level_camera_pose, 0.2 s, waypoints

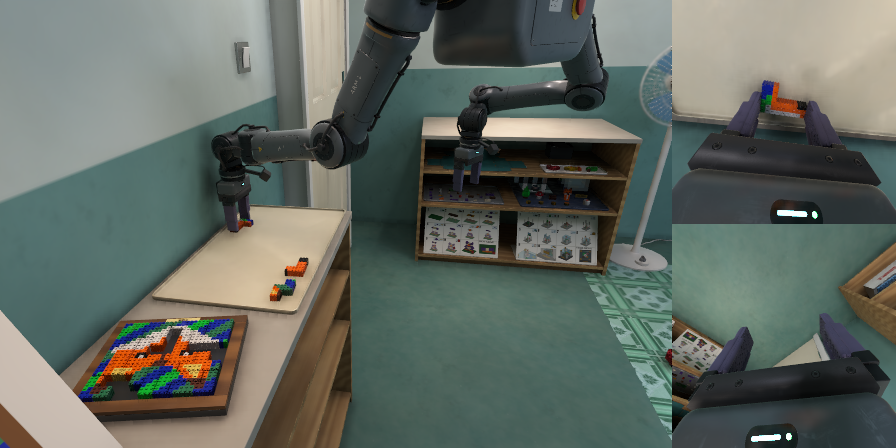R 419 451 1326, 0 100 0, -72 0 -69, 94. L -278 455 1063, 0 100 0, -26 0 -97, 61. Base. Camera 481, -1 40 91, 100 2 0
R605613581500600500428500431094 L430614516500600500474500403061 B500500500

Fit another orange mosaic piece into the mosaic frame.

L431609516500600500474500403052
